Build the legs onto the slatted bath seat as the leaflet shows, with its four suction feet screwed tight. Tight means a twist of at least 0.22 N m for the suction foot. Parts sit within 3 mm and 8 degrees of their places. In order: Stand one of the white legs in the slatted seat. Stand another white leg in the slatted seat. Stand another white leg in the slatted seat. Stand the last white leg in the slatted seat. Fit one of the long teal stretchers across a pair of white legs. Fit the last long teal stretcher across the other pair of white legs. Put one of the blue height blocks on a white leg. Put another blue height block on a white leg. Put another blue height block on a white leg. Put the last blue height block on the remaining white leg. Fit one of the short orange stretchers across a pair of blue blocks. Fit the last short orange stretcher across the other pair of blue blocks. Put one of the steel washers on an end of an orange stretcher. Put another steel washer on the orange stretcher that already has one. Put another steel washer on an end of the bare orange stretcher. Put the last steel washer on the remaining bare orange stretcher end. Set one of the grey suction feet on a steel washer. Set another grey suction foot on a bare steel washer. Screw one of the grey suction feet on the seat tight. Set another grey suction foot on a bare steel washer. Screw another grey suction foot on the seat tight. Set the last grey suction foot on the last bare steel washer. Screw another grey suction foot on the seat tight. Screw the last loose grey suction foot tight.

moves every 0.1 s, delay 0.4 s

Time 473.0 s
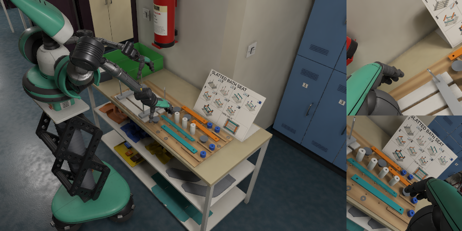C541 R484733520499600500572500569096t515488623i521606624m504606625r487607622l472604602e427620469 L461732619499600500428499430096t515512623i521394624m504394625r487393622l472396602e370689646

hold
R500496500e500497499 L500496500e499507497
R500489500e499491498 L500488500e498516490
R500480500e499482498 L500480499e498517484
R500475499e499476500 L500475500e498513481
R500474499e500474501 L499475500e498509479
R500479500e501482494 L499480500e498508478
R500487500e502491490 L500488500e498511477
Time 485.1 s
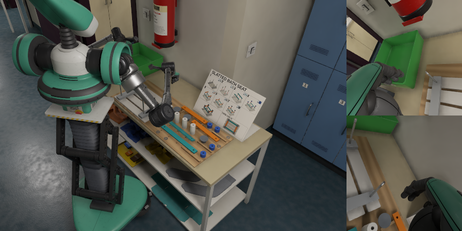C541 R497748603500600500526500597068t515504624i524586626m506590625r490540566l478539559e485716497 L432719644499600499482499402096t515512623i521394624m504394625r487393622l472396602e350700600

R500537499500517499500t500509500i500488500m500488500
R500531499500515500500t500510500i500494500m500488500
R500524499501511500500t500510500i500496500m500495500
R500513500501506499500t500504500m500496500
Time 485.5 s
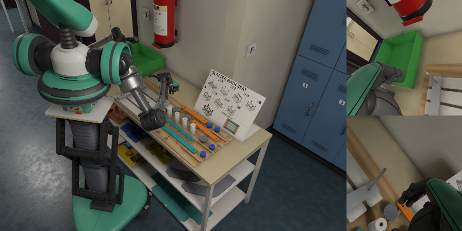C541 R498762603500600501546500589042t515518624i524573626m506576625r490540566l478539559e477721497 L432719644499600500482499402096t515512623i521394624m504394625r487393622l472396602e350700600

Rt500504500
R500500500t500503499i499497499m500496499
Rt500502500i500500499m500499500
hold
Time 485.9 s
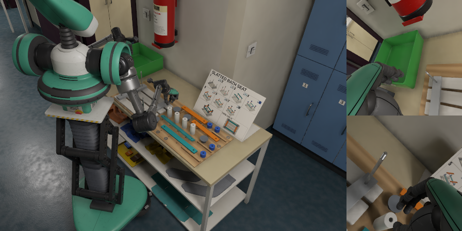C541 R498775603500600501564499577018t515529625i524562626m506562626r490540566l478539559e468726499 L432719644499600499482499402096t515512623i521394624m504394625r487393622l472396602e350700600

Ri500501500
R500503500
R501511500499501501500
R501517500
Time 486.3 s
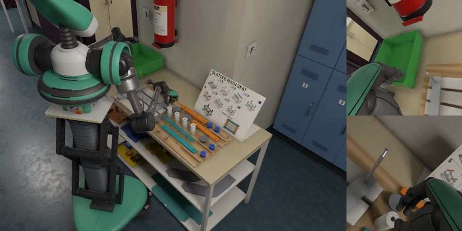C541 R498776603500600502565498576011t515533624i523560625m506560625r490540566l478539559e467727499 L432719644499600499482499402096t515512623i521394624m504394625r487393622l472396602e350700600

R500517500
R500512500
hold
R501503500
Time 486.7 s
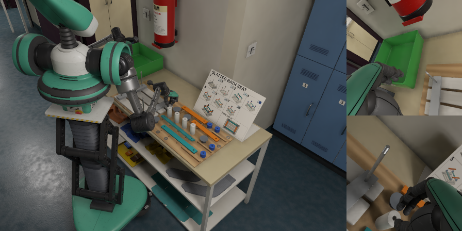C541 R498780603500600501566500575012t515533625i523560625m506560626r490540566l478539559e466727500 L432719644499600500482499402096t515512623i521394624m504394625r487393622l472396602e350700600

R504502503
R508502506499500500500m501502501
R510502508m501503501
R509503508
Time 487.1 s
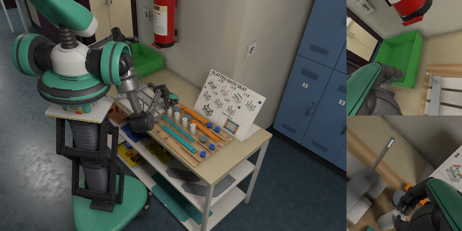C541 R498783603500600501566499575012t515533625i523560625m506559625r490540566l478539559e466728501 L432719644499600500482499402096t515512623i521394624m504394625r487393622l472396602e350700600

R506505504t500503499m499500500
R503503501t501506499m499499500
R501495499m500499500
R500487499t501508499
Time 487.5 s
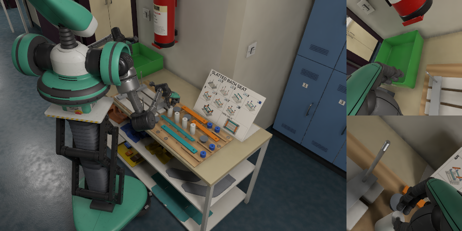C541 R501782605500600500566500575016t515530625i523560625m507561625r490540566l478539559e467728503 L431719644499600500482500402096t515512623i521394624m504394625r487393622l472396602e350700600

R500480500
R499481499t500499500
R499488499
hold
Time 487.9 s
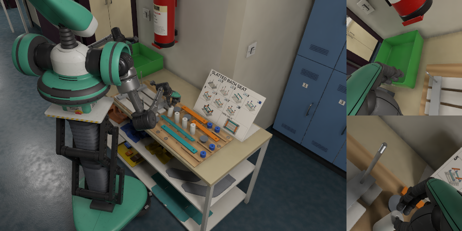C541 R502780606500600500566500575011t515534624i523560625m506561625r490540566l478539559e468728504 L432720644499600499482499402096t515512623i521394624m504394625r487393622l472396602e350700600

hold
hold
hold
Re504498499
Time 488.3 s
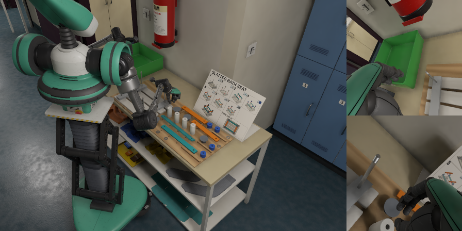C541 R502775606500600500566500575012t515534624i523560625m507560625r490540566l478539559e469727503 L432719644499600500482499402096t515512623i521394624m504394625r487393622l472396602e350700600

Re513494497
Re524489496
R501499500e530485496
Re532482497
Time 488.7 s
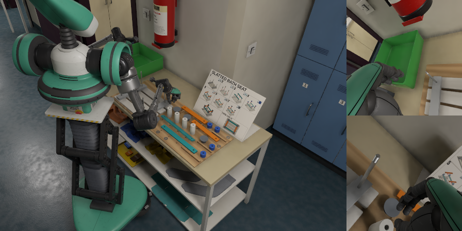C541 R502775606500600500566500575012t515533624i523560625m507560625r490540566l478539559e469727503 L432719644499600499482499402096t515512623i521394624m504394625r487393622l472396602e350700600

Re532480499
R500500500e525484500
Re513491500
hold
